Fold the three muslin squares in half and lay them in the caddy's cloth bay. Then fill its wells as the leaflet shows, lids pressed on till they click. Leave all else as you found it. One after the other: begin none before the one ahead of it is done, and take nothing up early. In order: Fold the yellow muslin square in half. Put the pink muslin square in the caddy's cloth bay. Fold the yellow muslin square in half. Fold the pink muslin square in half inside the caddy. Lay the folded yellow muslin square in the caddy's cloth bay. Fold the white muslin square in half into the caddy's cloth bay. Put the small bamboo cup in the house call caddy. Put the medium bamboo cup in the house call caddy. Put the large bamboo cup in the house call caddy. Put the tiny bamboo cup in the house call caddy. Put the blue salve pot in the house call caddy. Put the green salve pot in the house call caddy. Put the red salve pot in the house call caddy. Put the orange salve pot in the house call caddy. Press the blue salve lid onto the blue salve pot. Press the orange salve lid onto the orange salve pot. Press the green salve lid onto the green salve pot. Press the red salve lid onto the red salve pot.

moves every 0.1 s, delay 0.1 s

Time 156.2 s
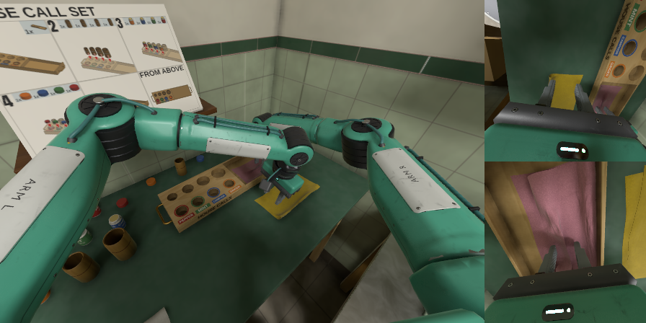C540 R522644414499600500564500423036e575563341 L525616346489598514437482576040e442542322 E492540

R499500499
R499499499
hold
hold
R500500499
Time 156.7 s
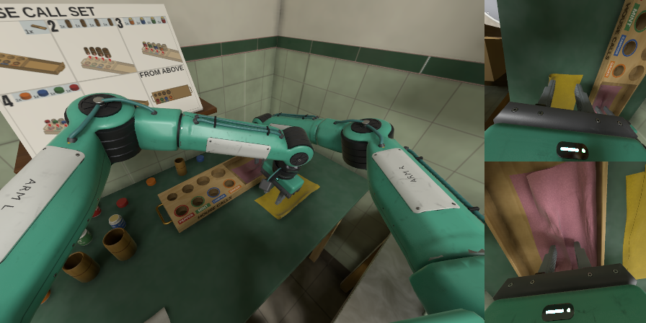C540 R522645414499600500564500423036e575563341 L525616346489598514437482576040e442542322 E492540

hold
R499500498
hold
hold
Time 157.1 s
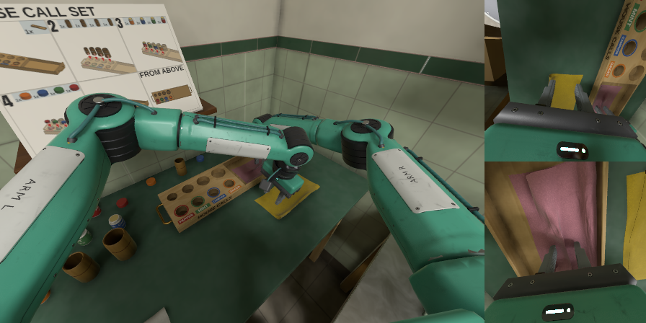C540 R522645414499600500564500423036e575563341 L525616346489598514437482576040e442542322 E492540

hold
R500500499
hold
R499500499
hold
R499499498
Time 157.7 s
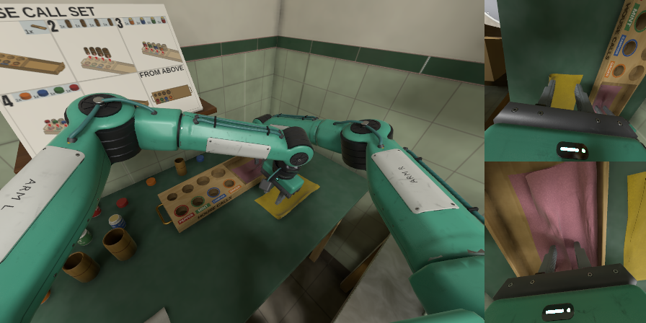C540 R522646414499600500564500423036e575564341 L525616346489598514437482576040e442542322 E492540

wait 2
R500500499
hold
R499500498
hold
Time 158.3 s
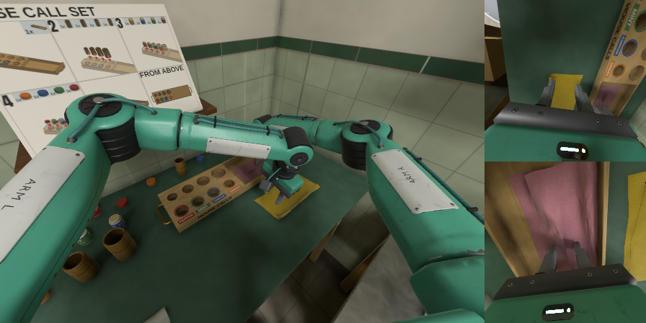C540 R522646414499600500564500423036e575564341 L525616346489598514437482576040e442542322 E492540

hold
hold
R499500499
R499501499
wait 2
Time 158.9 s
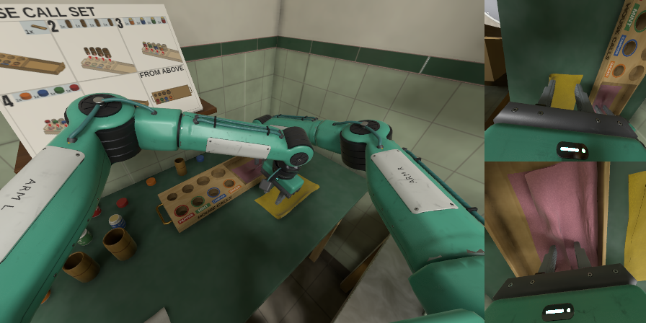C540 R522646414500600500564500423036e575564341 L525616346489598514437482576040e442542322 E492540

R500500499
R500498499
hold
R499498498
hold
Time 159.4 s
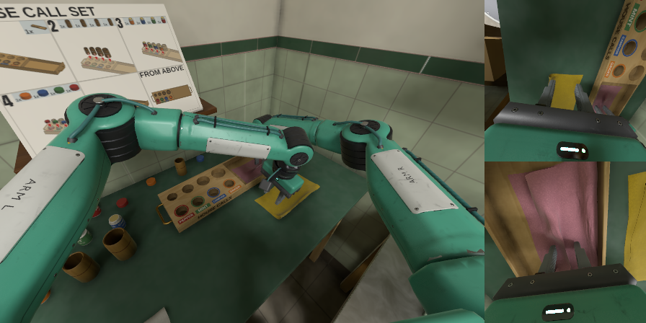C540 R522646414499600500564500423036e575564341 L525617346489598514437482576040e442542322 E492540

hold
hold
R499499499500500500490
R499499499500500500491
hold
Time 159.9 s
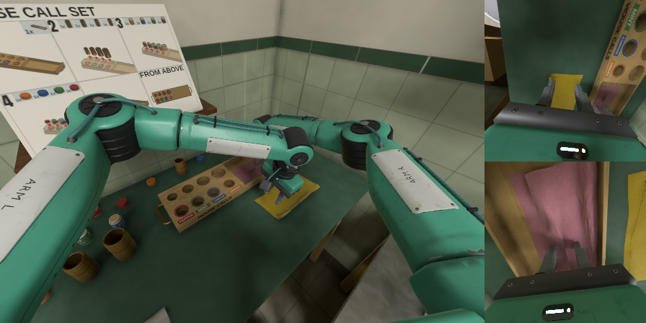C540 R522646414499600500564500423028e575564341 L525616346489598514437482576040e442542322 E492540

hold
R500498499500500499491
hold
hold
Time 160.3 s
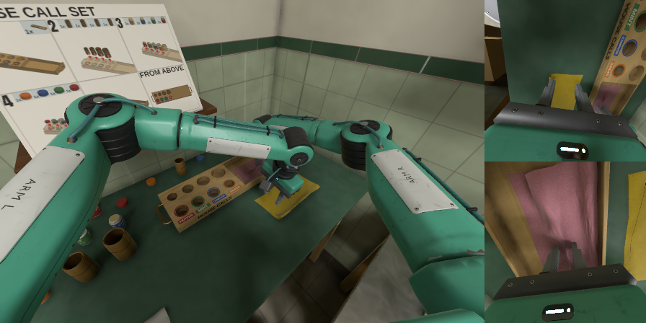C540 R522646414500600500564500423018e575564341 L525616346489598514437482576040e442542322 E492540

hold
R500499498500500500492
hold
hold
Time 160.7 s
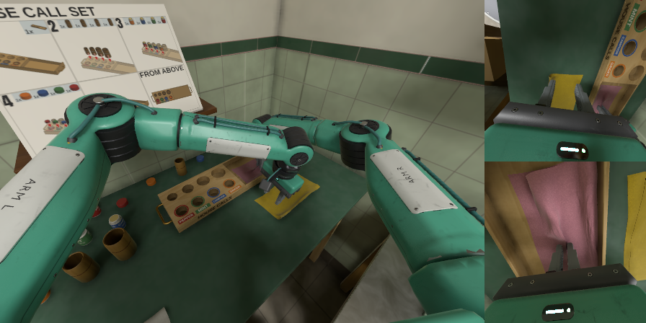C540 R522646414500600500564500423009e575564341 L525616346489598514437482576040e442542322 E492540

R499498499501500500491
hold
hold
hold
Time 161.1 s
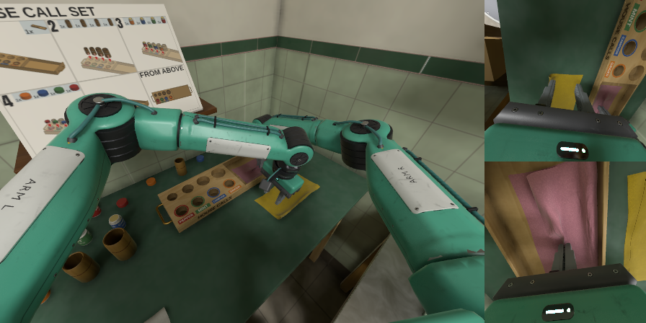C540 R522646414500600500564500423002e575564341 L525616346489598514437482576040e442542322 E492540

R498496499
R497494500501500501500
R497493501
R498493502501500501500
R497493502501500501500
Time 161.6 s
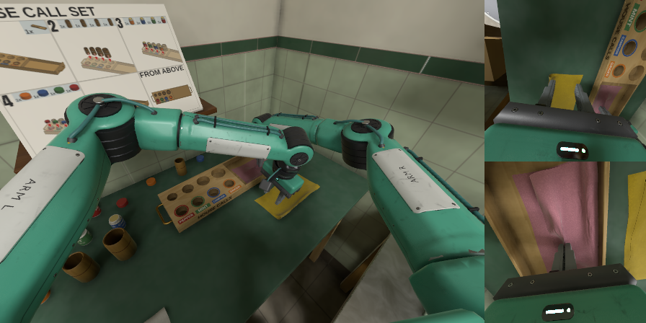C540 R521644414499600501564501423002e575563341 L525616346489598514437482576040e442542322 E492540

R496493502502500501500
R496494502502500502500
R495495503503500502500
R495496504503500502500
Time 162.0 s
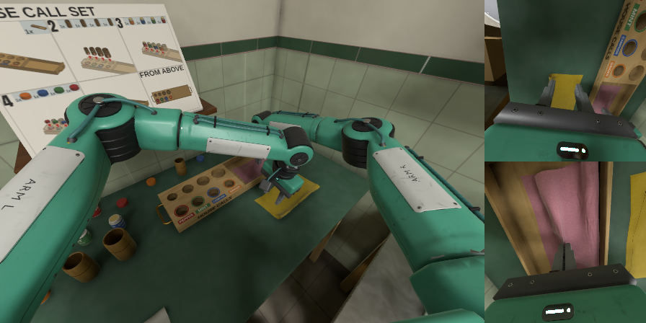C540 R520642416497600503564504423002e575562341 L525616346489598514437482576040e442542322 E492540

R494496505503500502500e493501501
R495496505503500503500e494501502
R494496504503500502500
R495496504503500502500
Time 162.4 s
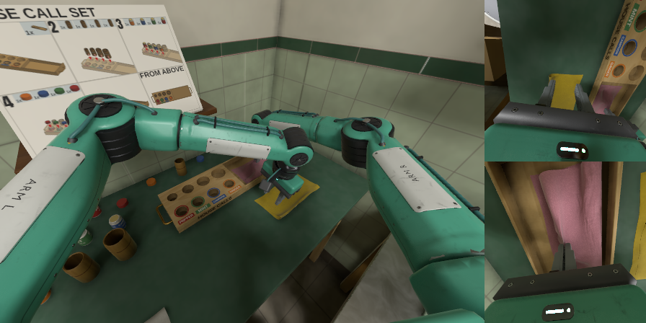C540 R518641418494600507564509423002e575562341 L525617346489598514437482576040e442542322 E492540

R495495504503500502500
R497497502
R498498500501500501500
R499499499
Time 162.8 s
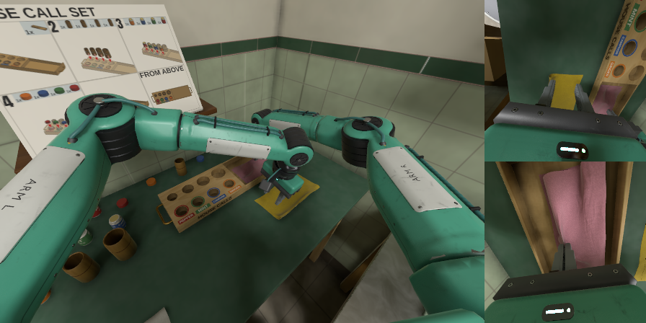C540 R516640420491599510563514424002e575562341 L525617346489598514437482576040e442542322 E492540

hold
hold
R497498502502500501500
R494498505503500502500
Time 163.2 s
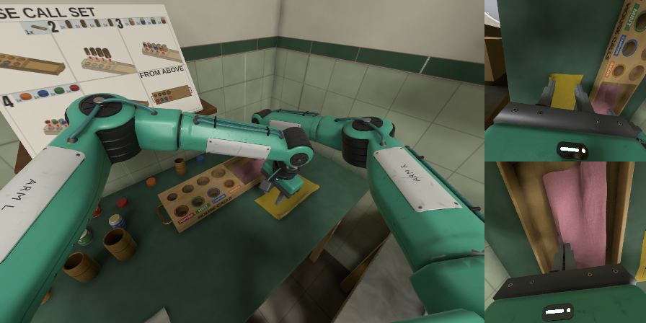C540 R516640421491599511563514424002e575562341 L525617346489598514437482576040e442542322 E492540

R493497506504500503500
R493498505504500503500
R497500502502500501500
R500502498500500499500
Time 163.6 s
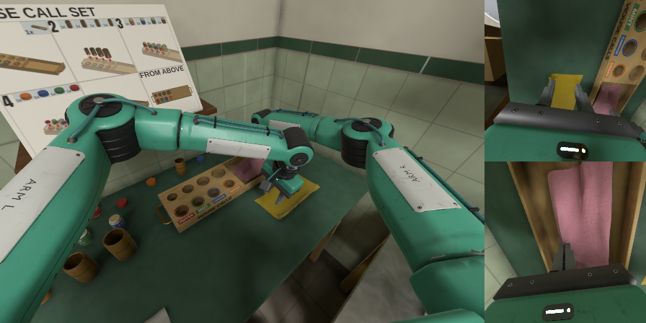C540 R514640423487598515563520425002e575563341 L525617346489598514437482576040e442542322 E492540

R501503497499500499500
R502504496498500499500
R503504495497500498500
R503504494497500497500
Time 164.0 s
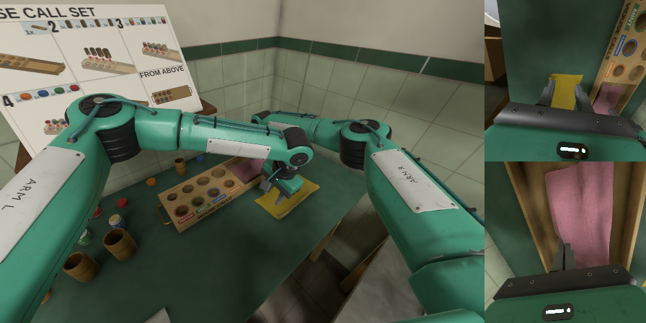C540 R514641423488598514563518424002e574564341 L525617346489598514437482576040e442542322 E492540

R503504493496500496500
R503503493496500496500
R503503494497500497500
R503503494497500497500
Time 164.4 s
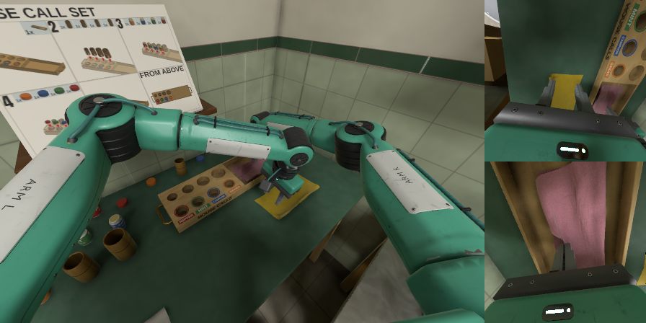C540 R516643421493599508564511424002e572565341 L525617346489598514437482576040e442542322 E492540

R502502496
R501500497
hold
R500498499500500500500
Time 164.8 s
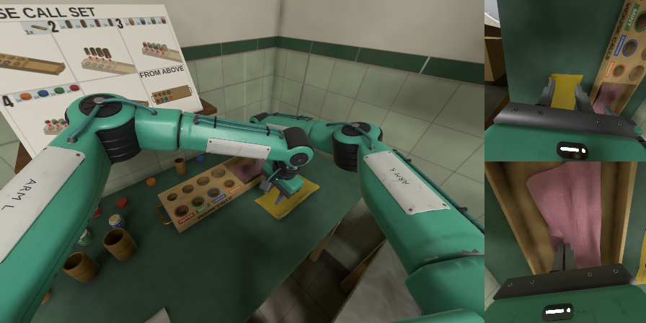C540 R517645420495600506564507423002e571565341 L525617346489598514437482576040e442542322 E492540

R499498499
hold
hold
hold
R500498498500500500513
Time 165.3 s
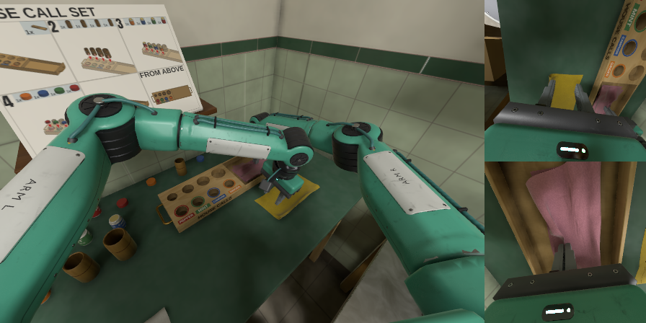C540 R517645420495600505564507423002e571566341 L525617346489598514437482576040e442542322 E492540

R500497498500500500528
hold
R499497499
hold
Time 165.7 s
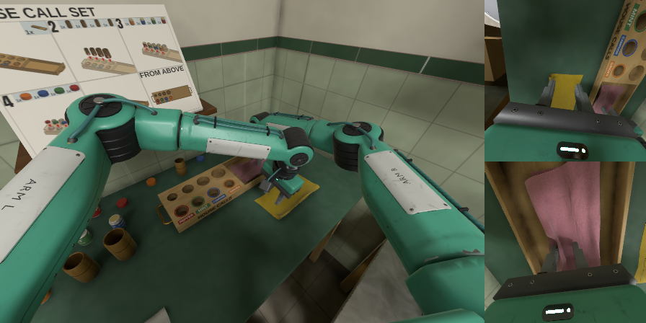C540 R517644420495600505564507423030e571565341 L525617346489598514437482576040e442542322 E492540

hold
hold
R500493498
R500488498e498495500
R500485498e497492501
